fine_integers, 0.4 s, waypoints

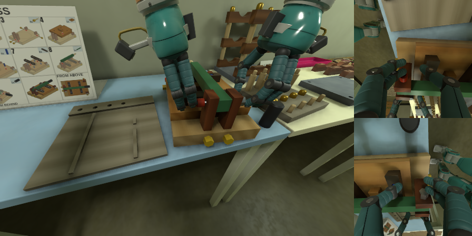R 438 -158 112, -3 26 -97, -99 -13 0, 46, tips 0 -31 145, 12 30 147, -12 33 148. L 421 -16 111, 3 -26 -96, 99 12 0, 27, tips 0 23 146, 12 -22 147, -12 -21 148. Base. Head 0 40. Camera 193 0 243, 77 0 -64, 0 -100 0
43845,-15781,11183,-22221,19457,2914,4551,0,-3103,14544,1152,2987,14663,-1151,3329,14759,42113,-1617,11085,19433,21965,-2634,2690,0,2255,14585,1152,-2207,14679,-1152,-2083,14759,0,0,0,-8,6974

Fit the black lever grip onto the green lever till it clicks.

43593,-17968,13518,-17621,22419,3711,4558,0,-3119,14540,1152,3008,14656,-1151,3190,14717,41837,-369,14353,19375,21982,-2622,2717,0,2250,14591,1152,-2188,14688,-1152,-2181,14693,-12,5,0,11,6974
